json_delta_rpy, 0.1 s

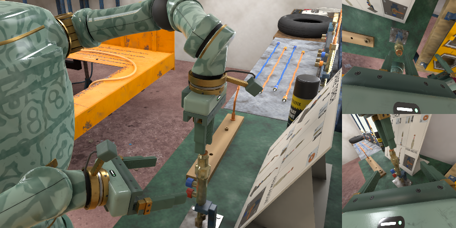R 497 -22 208, 55 79 -26, 82 -57 0, 110. L 539 74 244, -1 -1 -100, 1 -100 1, 30. Base. Camera 719 -432 602, -39 78 -48, 90 44 -1

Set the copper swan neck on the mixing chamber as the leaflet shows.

{"left": {"position": {"x": -0.7, "y": 8.2, "z": 11.1}, "rotation": {"roll": 0.1, "pitch": 0.0, "yaw": 1.4}, "grip": 0.29}}
